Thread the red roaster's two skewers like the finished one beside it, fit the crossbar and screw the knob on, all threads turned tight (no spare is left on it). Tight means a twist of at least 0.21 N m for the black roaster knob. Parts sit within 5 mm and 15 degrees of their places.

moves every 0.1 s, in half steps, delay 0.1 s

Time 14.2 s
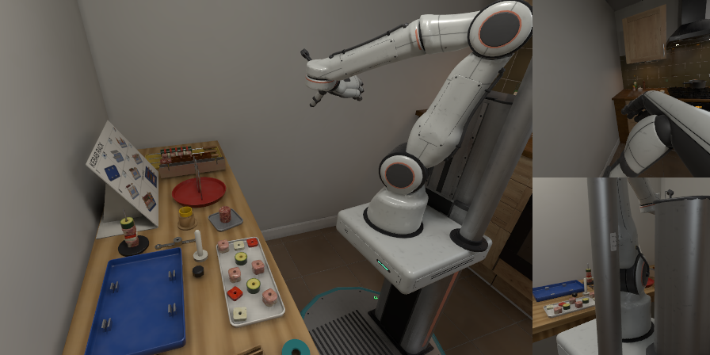C529 R564565535493566575590472532136t521485675i530648677m506649678r482650673l460647646e616504412

hold
Ri499500500m500498500
Ri497500500m500473498r500485502l500497502
Ri494500500m501437479r501441491l502469509
Ri493500499m502424446r502417458l509424494
Rm503447440r503432425l510415454
Rm502479459r502470436l506448436
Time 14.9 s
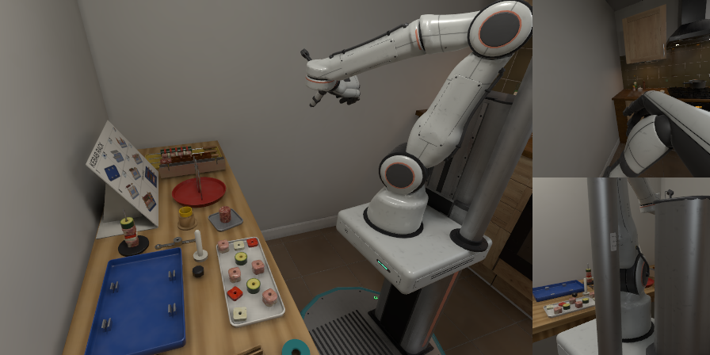C529 R564565535493566575590472533103t521484675i523645677m507572638r484571645l467585649e616504412

Rl501487452
Rm500499491r501500492l500501482
Rm500500493r501500497l501500496
Rl501500497 B498496500
Rl501500497 B494486500
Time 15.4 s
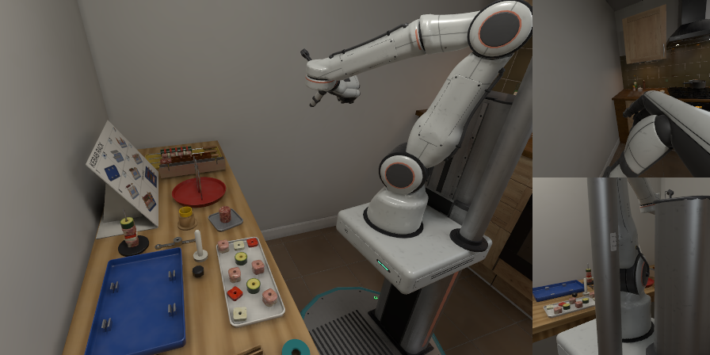C529 R564565535493566575590472532097t521484675i522643678m509562606r486557594l470554588e616504413

B489472500
R499502507l500501498 B484460500
B481452499
B479447499
B479447500
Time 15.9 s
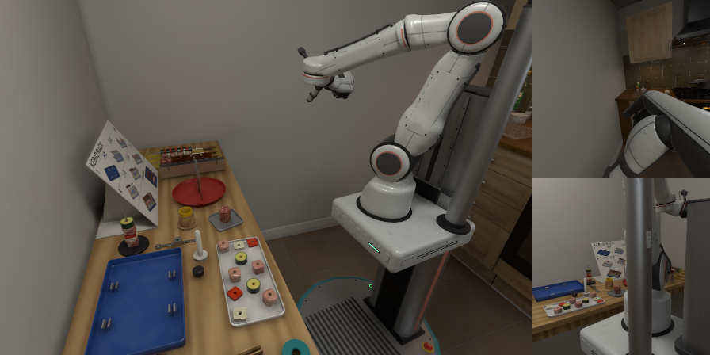C529 R563565559493566575591472532097t521484675i522643678m509562605r486557594l470555585e615504436

B480450500
B482457500
B486467500
B492479500
hold
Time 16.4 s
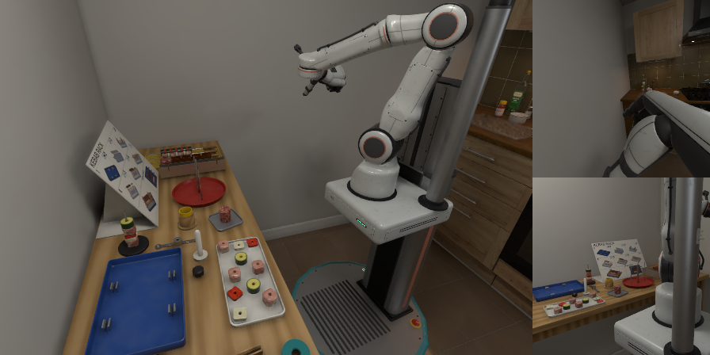C529 R562566583493566575591473532097t521484675i522643678m509562605r486557594l470555585e614504459

hold
hold
hold
hold
hold
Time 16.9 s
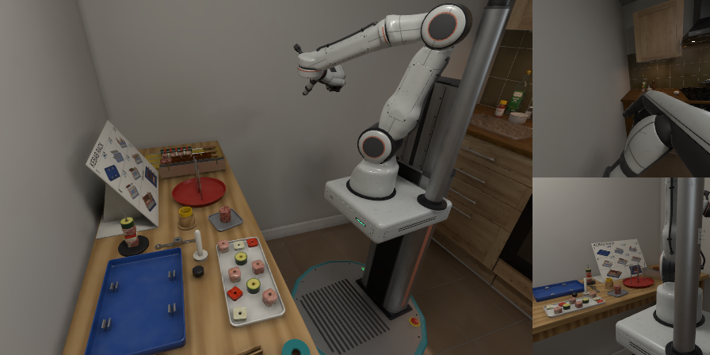C529 R562565582493566575590472532097t521484675i522643678m509562605r486557594l470555585e614504459

hold
R497500500i500501500
R486500503t500506501i500496500
R469500507t500511501i500490500
R442500512t500514501i500488500
R423500512500498500500t500513500i500489500
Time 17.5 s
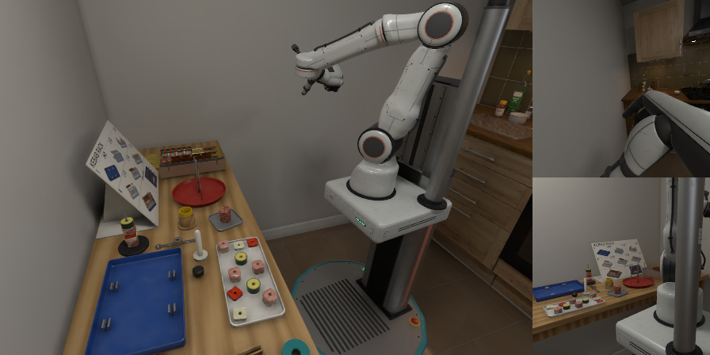C529 R557565583493566575591472532084t522493676i522635678m509562605r486557594l470555585e609502464

R416500499500494500500t500512500i500488500
R426498474497488500500t500512500i500488500
R440498444496482502500t500513500i500489500
R451498421496478502500t500511500i500489500
R457498411496474502500t500510500i500488500
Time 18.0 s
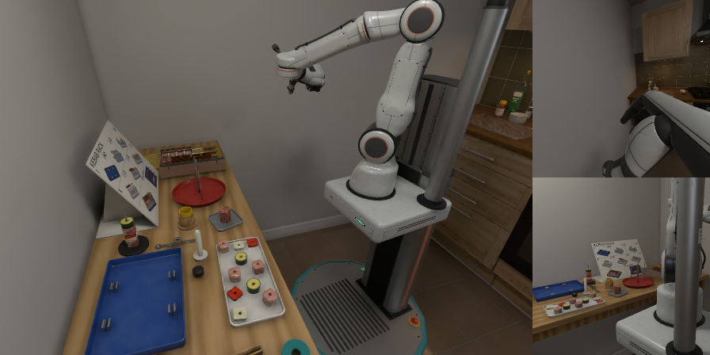C529 R537565576487567573587473541054t522514677i522616678m509562605r486557594l470555585e607502469

R459498409493474502500t500510500i500488500
R460500408493474502500t500510500i500488500
R459500409493474502500t500510500i500495500
R459500409492472500500t499510500i499494500
R459500409492472500500t500499500
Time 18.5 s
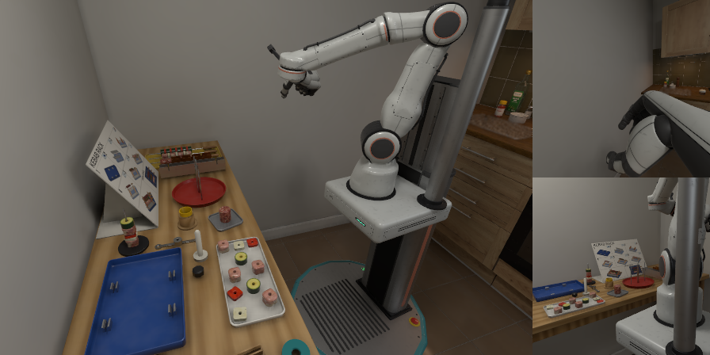C529 R524565551470570565576475561031t522529677i522601678m509562605r486557594l470555585e620504472

R457500408492474500500t500502499i500491498m500500498r500501498l501501498
R457500411492474500500t500504500i500498500m500500501r500501500l501500500
R457500411493474502500t500505500m500500501
R456500409493474502500t500504500
R455500411492472500500i500497499l500500499
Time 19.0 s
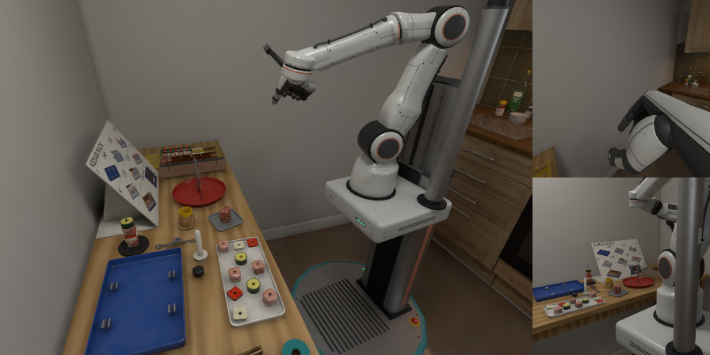C529 R513565528458573554561479576023t521534676i522597678m509561605r486557593l470555585e622505479

R456500412492472500500t500501500i500500499l499500500
R457500411492472500500l500501500
R457500411492474500500l500500501
R457500411493474502500l501500500
R456500412493472502500
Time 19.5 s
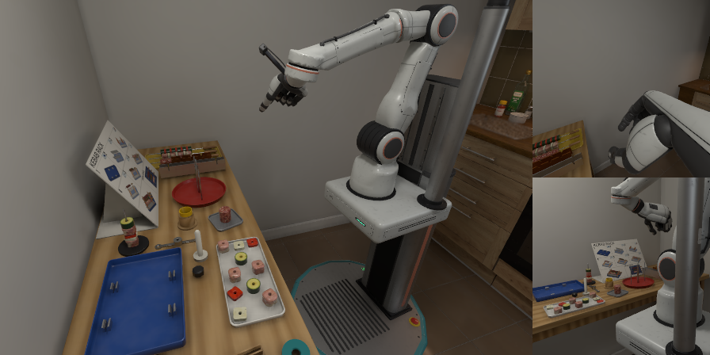C529 R500565503447575539541483589022t522536676i522597678m509562606r486557594l470556585e617504484

R456500412492472500500
R458500414492474500500
R459504412492472500500
R463508413492472500500
R469516416492472500500
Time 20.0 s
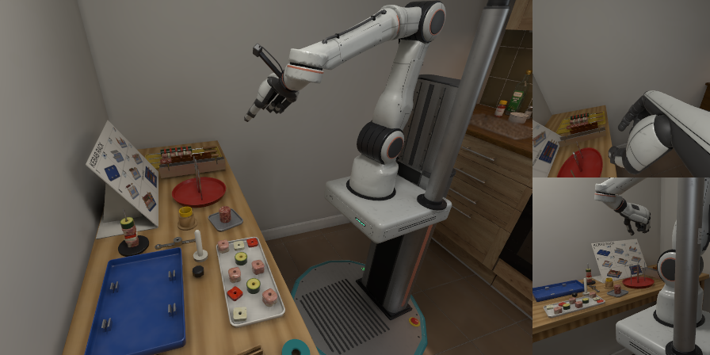C529 R487566477439576522519488597022t522536676i522597678m509562606r486557594l470556585e609502484

R473524417493474499500
R482532420493474499500
R487540420493472499500
R495548424493472499500
R500556426493472499500
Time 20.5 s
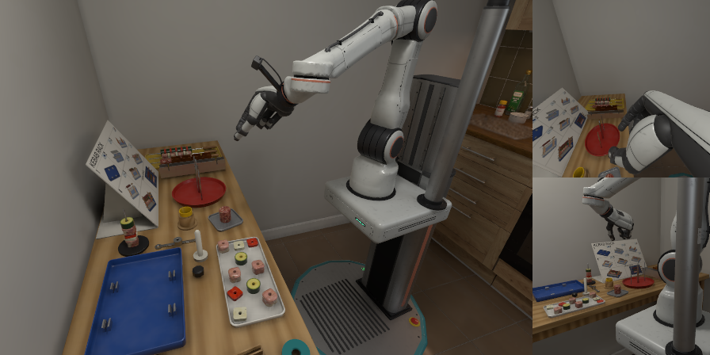C529 R480575451437578502494493600022t522536676i522597678m509562606r486557594l470556585e601501481

R505562428493472499500
R507566428493474496500
R508564430493476496500
R508560436494476497500
R507544454494482497500
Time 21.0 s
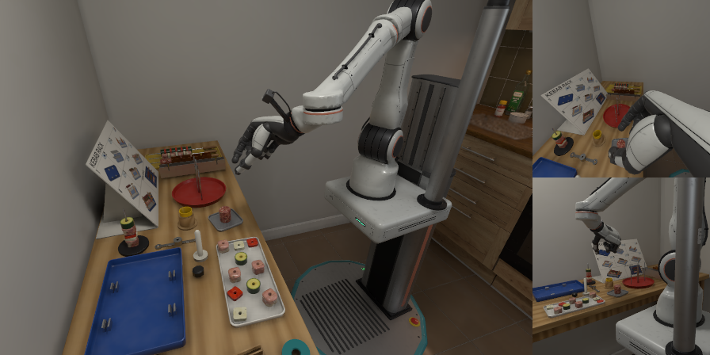C529 R481592430440578484472498596022t522536676i522597678m509562606r486557594l470556585e595500476

R506528473496488496500
R502512489497492497500
hold
hold
hold
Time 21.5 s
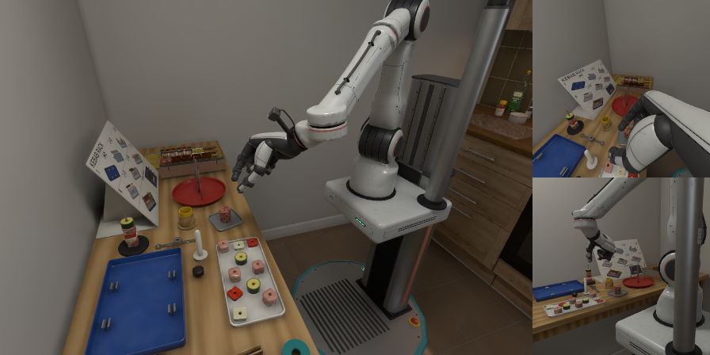C529 R482598424443579478464500593022t522536676i522597678m509562606r486557594l470556585e594500475

hold
hold
R500498503
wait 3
R501502501
R501512501e500512500
R500526503e500528500
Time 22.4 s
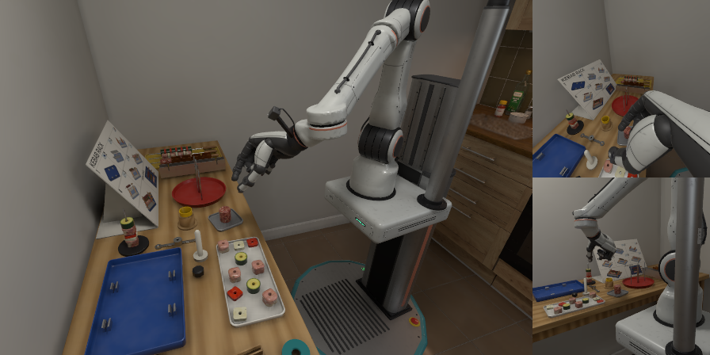C529 R482598424443579478464500593022t522536676i522597678m509562606r486557594l470556585e595501476

R500538503e500538500
R500546500e496540496
R500546500e496540496
R500542503e499540499
R500538503e500540500
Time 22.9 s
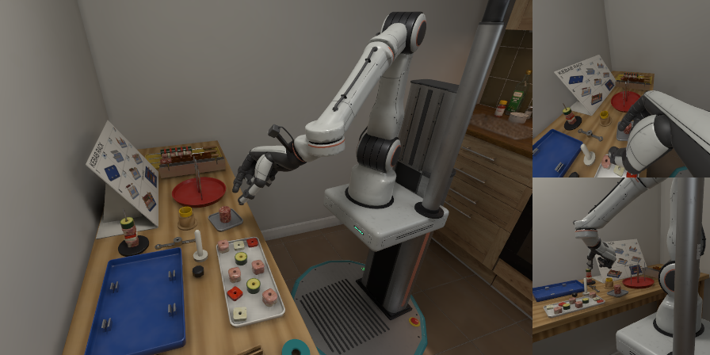C529 R482608424443579478464500593022t522536676i522597678m509562606r486557594l470556585e594510475

R501538501e500540500
R500538500e500540500
R501538501e500540500
R500538503e500540500
R500538503e500540500
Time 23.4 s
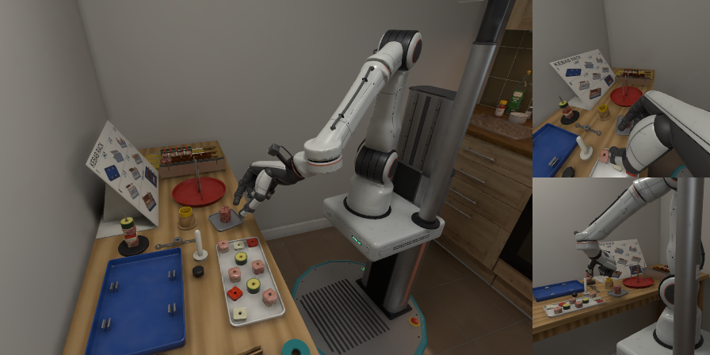C529 R482621424443579478464500593022t522536676i522597678m509562606r486557594l470556585e594523475

R500538500e500540500
R500538500e500540500
R501534501e501540501
R500526503e504540504
R499514501e504526504
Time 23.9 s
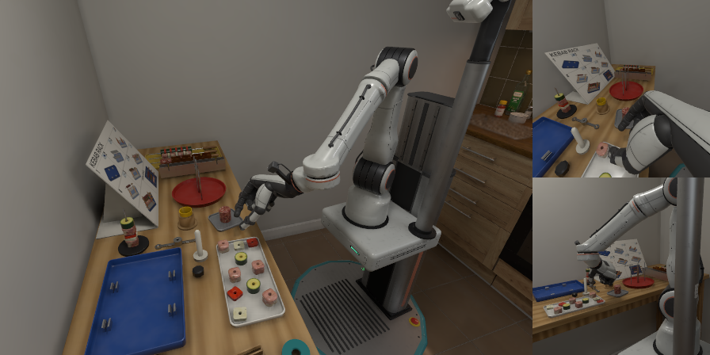C529 R482631424443579478464500593022t522536676i522597678m509562606r486557594l470556585e595534476

hold
R501498501
hold
hold
hold
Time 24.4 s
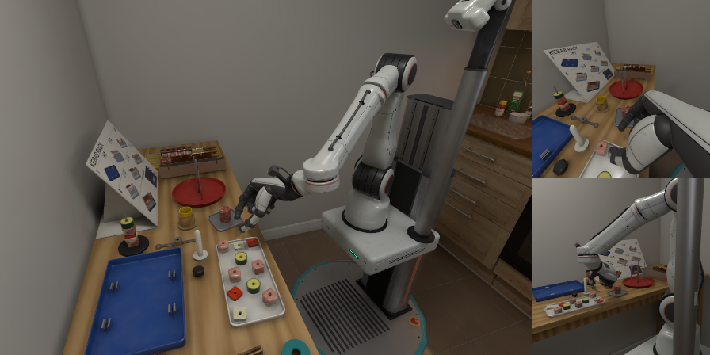C529 R482632424443579478464500593022t522536676i522597678m509562606r486557594l470556585e595535476

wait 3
R491508497500498500500
R481520494500496500500
R467536488500492500500
R454548485499490501500
R450554483499490501500
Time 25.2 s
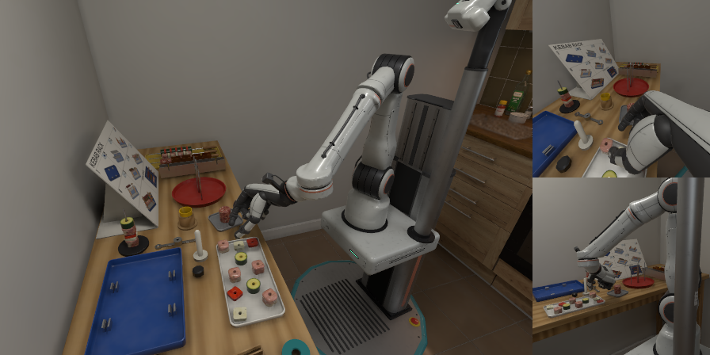C529 R476638422444579475460500592022t522536676i522597678m509562606r486557594l470556585e591535472

R457552484500490500500
R474542492500492500500
R491526497
R500510503500500503500
R501502501
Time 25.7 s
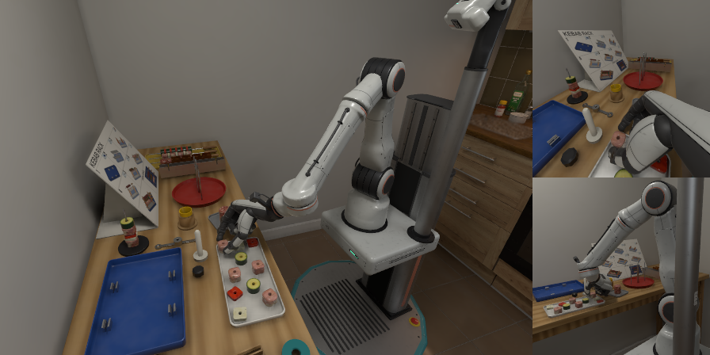C529 R469649419445579472454500589022t522536676i522597678m509562606r486557594l470556585e581537463

R501500501
Rt500502500i500499500
Rt500504500i500497500
Rt500504500
Rt499504500i499497500
Rt499504500i499497500
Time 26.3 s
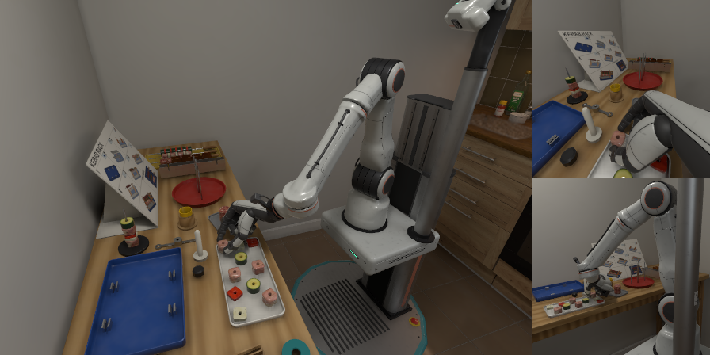C529 R469649419445579472454499589018t522539676i522595678m509562605r486557594l470556585e581537463

Rt500504500
Rt500504500i500496500
Rt500501500i500498500
Rt501504499i501495499m500500497r499500497l500500498
Rt501508498i501491498m500499495r499500496l500500496
Rr500500496l501500496
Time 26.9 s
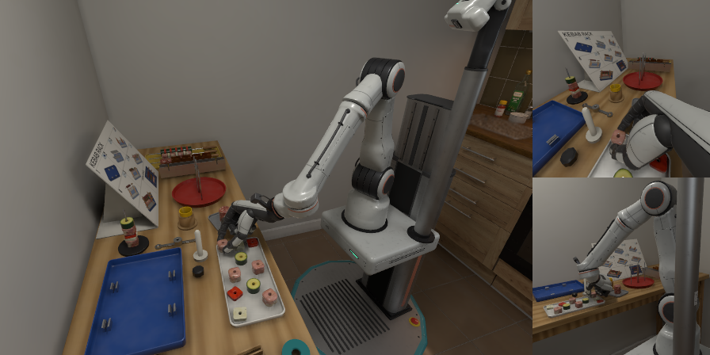C529 R469649419445579472454499589013t521543677i522592678m509562604r486557592l470556583e581537463

Rt501510498i501490498m500500495r500500496l501501496
Rm500500495r500500496l501501496
Rr500501496
Ri501490497m500500496r500501496l500501497
R500496500m500500496r500501496l500501497
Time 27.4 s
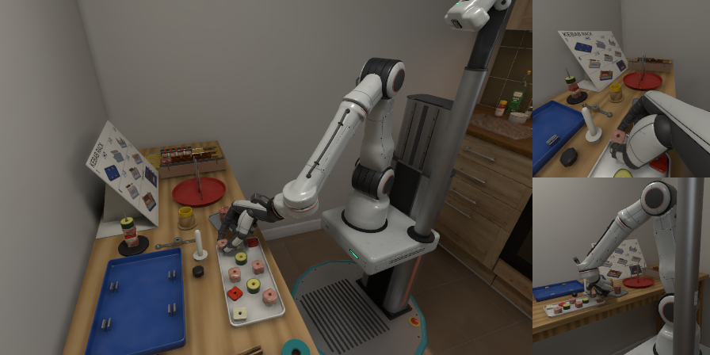C529 R469649419445579472455499589011t522544677i522592678m509561597r486557586l470557578e581537463

R500478500
R500458503t500508498m500501496r499501497l500501497
R496446513499508499500
R491446524500518500500m500502498r500502498l500501498
R487456537500528500500
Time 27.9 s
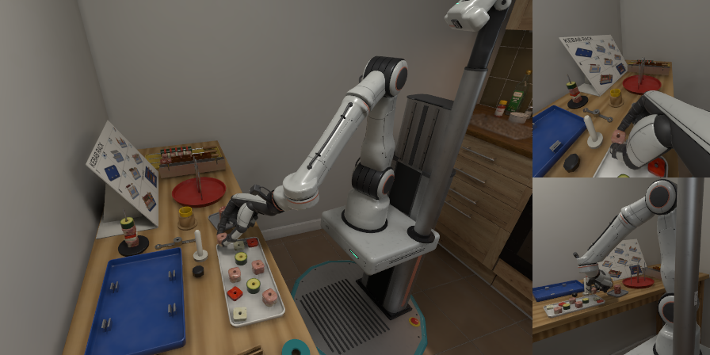C529 R468640421444579474458500591012t521544677i521591678m509562590r486559581l469559573e585536467

R483468544500534500500m500501499r500502499
R480474547500538500500
R480476547500538500500
R479476549501538501500
R479476549501538501500
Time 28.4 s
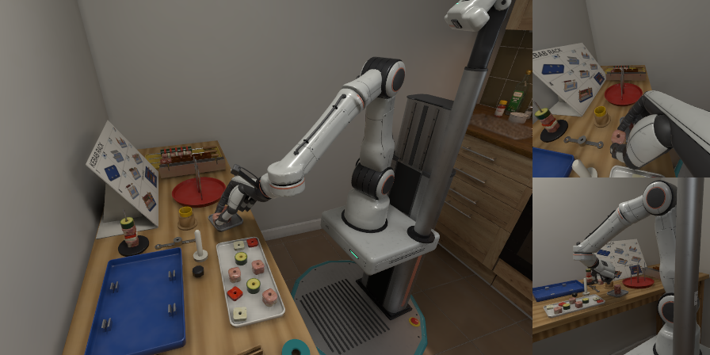C529 R464632432439579491486501599012t521544677i521591678m509564589r486561580l469559572e581537464

R479476549501538501500
R479474549501538501500
R478474550501538501500
R479476549500538500500
R479476549500538500500
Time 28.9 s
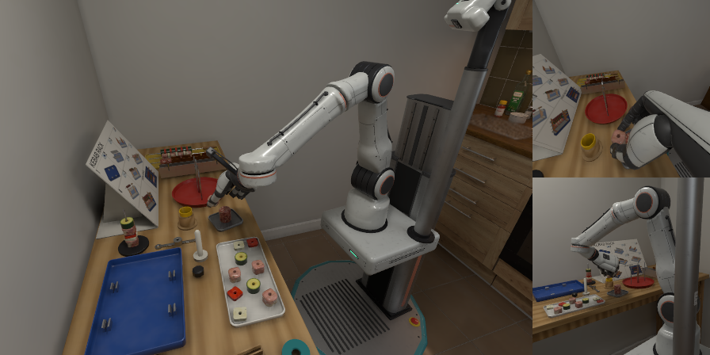C529 R457624448440579515525500597012t521544677i521591678m509564589r486561580l469559572e570540459

R478474550501538501500
R478474550501538501500
R476474549501538501500
R475474550501538501500
R476476552501538501500
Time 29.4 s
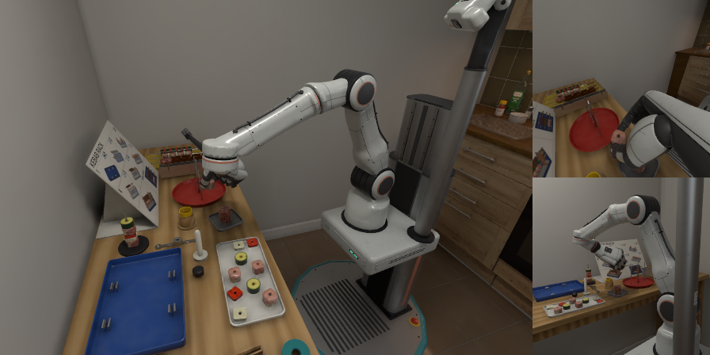C529 R452617463450579535558500582012t521544677i521591678m509564589r486561580l469559572e556546456

R478476550501536501500
R476474552501536501500
R476474549501536501500
R479476546503532500500
R483482536503524500500
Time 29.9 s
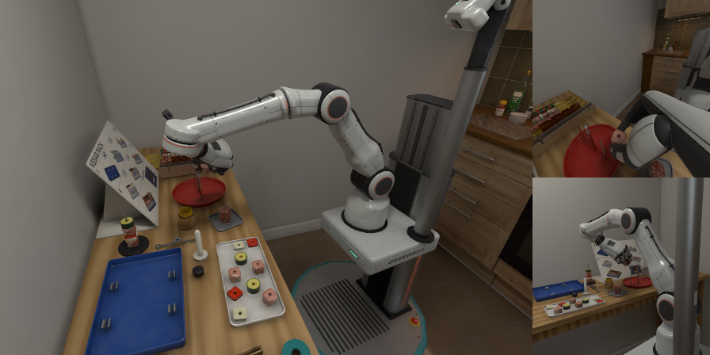C529 R446611477465579550582500557012t521544677i521591678m509564589r486561580l469559572e539556456

R489490523501516501500
R498494511
hold
hold
R500498500
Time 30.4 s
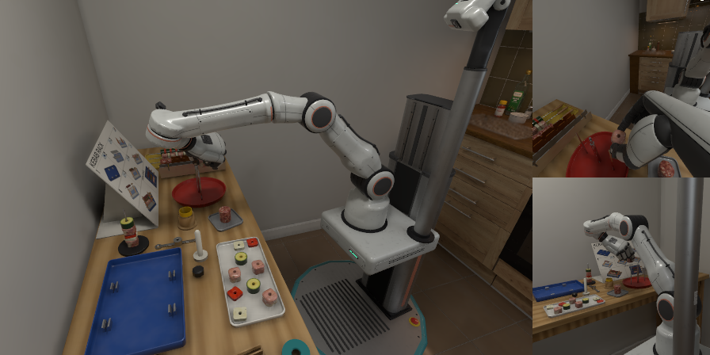C529 R444609481470579553587500549012t521544677i521591678m509564589r486561580l469559572e535560457

hold
hold
hold
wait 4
R504498501
hold
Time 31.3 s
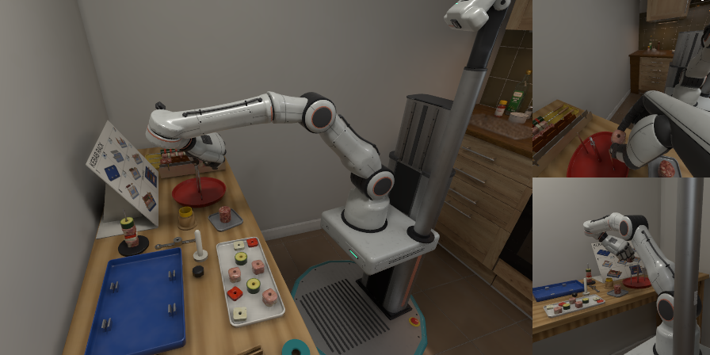C529 R444609481470579554587500549012t521544677i521591678m509564589r486561580l469559572e535560457

R503498500
hold
hold
R496502504
R489504509
R479508513
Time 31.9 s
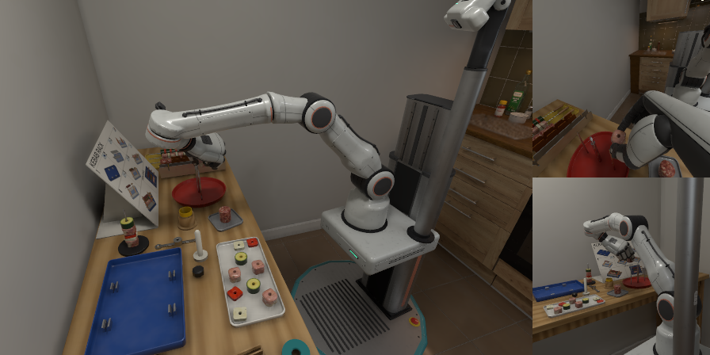C529 R443609482470579554587500549012t521544677i521591678m509564589r486561580l469559572e534561457

R472512515
R476516514
R486518509
R496518504
R500522503
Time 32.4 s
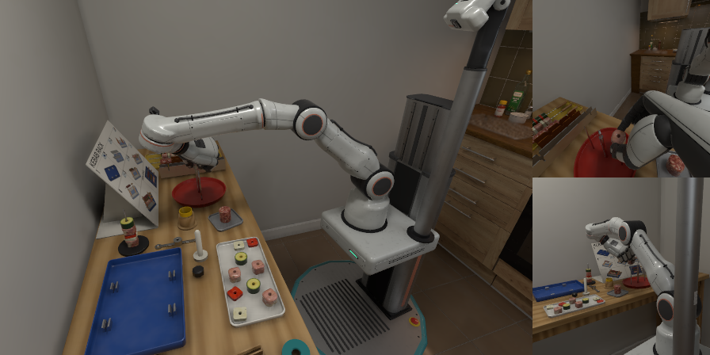C529 R438614485470579554587500549012t521544677i521591678m509564589r486561580l469559572e530565457

R501536501
R503552500
R503564500500500500500
R501568501
R501570501
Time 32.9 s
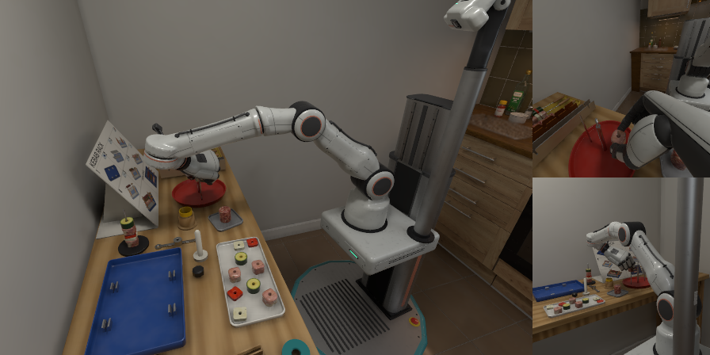C529 R438628485470579554587500549012t521544677i521591678m509564589r486561580l469559572e529566457

R503572500
R503566500
R501558501
R501540501
R501522501
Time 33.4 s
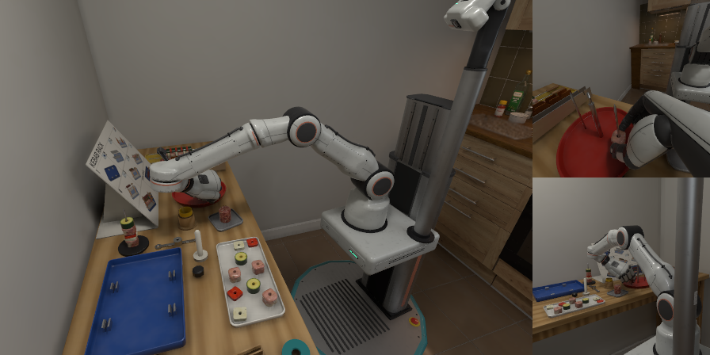C529 R438646485470578554587500548012t521544677i521591678m509564589r486561580l469559572e526570456

R503506500
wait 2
Rt500505499i501496499
Rt499500500i500499500
Rt500499500i500501500
Rt500498500i500501500
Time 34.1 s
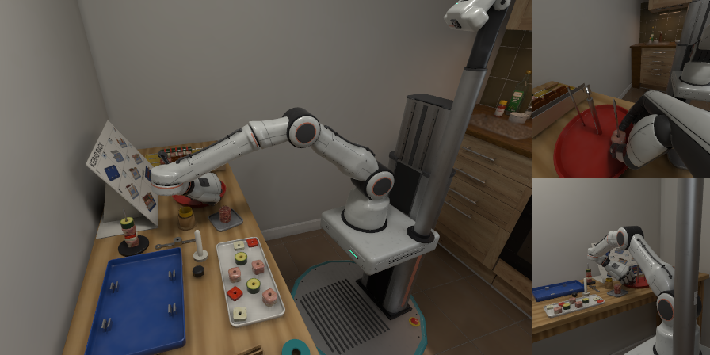C529 R438648485470579554587500549015t521542677i521593678m509564589r486561580l469559572e525571456

Rt500498500i500502500
Rt500497500i500502500
Ri500502500
Rt500497500i500501500m500499505r500498503l500499502
Rm500499508r500499505l501497508
Rm500499508r500499505l500499506
Rt501499500r500498509l500499503
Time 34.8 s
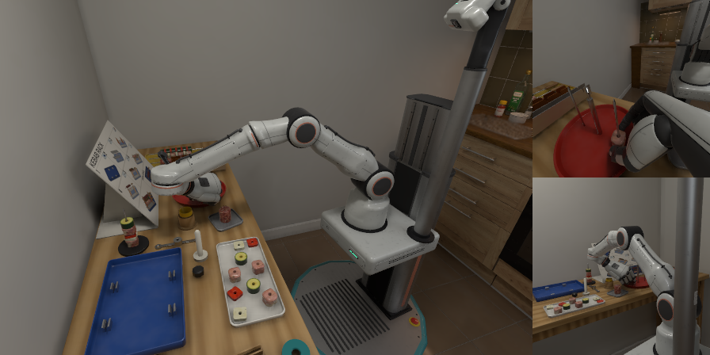C529 R438648485470579554587500549020t521538677i521596678m509562594r486559583l469557575e525571456

Rm499500503l501500502
Rm499500503r500499506l501500502
R503496500m500500503r500500503l500501504
R505486494m500500503l500500502
R512470484m500500503l500500502
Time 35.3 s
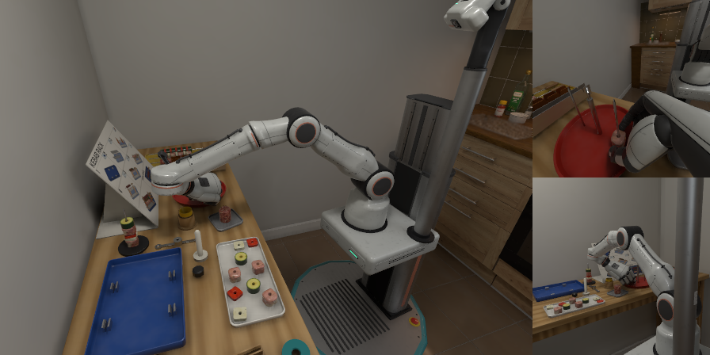C529 R438648485470579554587500549020t521537677i522596678m509562600r486557593l469557581e525571456

R520454467t500506500i500495500m500500505l501498502
R531444449500498500500i500490500
R539444435500490500500t500506500i500495500
R546452425499482499500t500505500i500494500
R547458421500478497500t500502499i500497499
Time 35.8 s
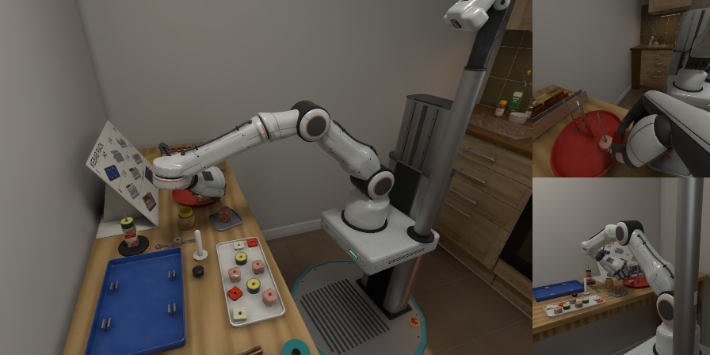C529 R445635471467579551584501554010t522544677i522589678m509561606r486557594l470555584e536561452

R547462418500476497500t500505498i501493498m500500497r500500498l500501498
R547470418500476497500t500501500i500499500m499500500r499500500l500500501
R548476416498476496500t500504500i500497500m500500499r500500499l501500500
R548484416498474496500t500506499i501494499m500500496r500500496l501501497
R550492415499474499500t500499500i500502500m500500501r500500501l500500501
